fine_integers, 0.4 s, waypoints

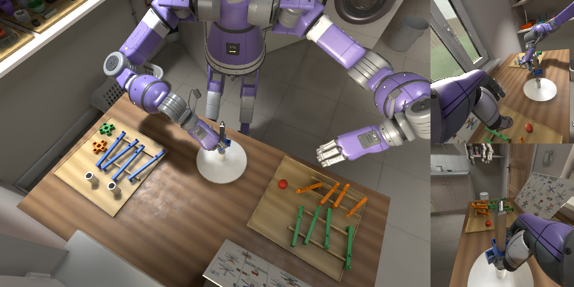R 413 6 163, -34 40 -85, 77 64 -1, 17, tips 15 24 124, 15 68 125, 7 45 63, -11 43 56. L 499 318 320, -16 -20 -97, -47 88 -11, 45, tips 15 -17 124, 21 -77 125, 4 -77 125, -12 -78 122. Base. Camera 871 60 918, -51 -8 -86, -15 99 -1
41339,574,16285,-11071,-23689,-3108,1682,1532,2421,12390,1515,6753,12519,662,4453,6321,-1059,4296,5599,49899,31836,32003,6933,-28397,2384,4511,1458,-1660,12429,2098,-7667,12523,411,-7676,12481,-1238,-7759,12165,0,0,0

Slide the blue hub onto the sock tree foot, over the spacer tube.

41308,584,10530,-11097,-23703,-3123,207,1639,3817,12036,1697,5392,12142,662,4455,6313,-1058,4303,5601,49897,31834,32000,6932,-28395,2383,4519,1470,-1628,12433,2093,-7641,12516,412,-7693,12486,-1241,-7741,12162,-6,12,0
